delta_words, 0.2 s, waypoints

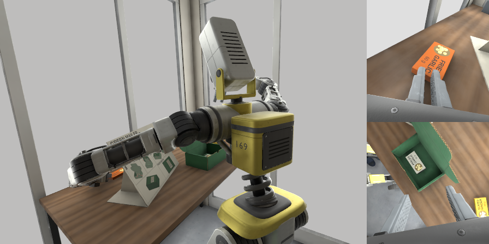R 224 67 1146, -33 93 -17, -47 0 88, 60. L -430 411 866, 18 40 90, 98 0 -19, 11. Base. Camera 438, -1 17 99, 100 7 0

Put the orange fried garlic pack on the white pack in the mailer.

R right 0 tipaway 0 L left 10 near 30 tipnear 1 ccw 2 B500500500
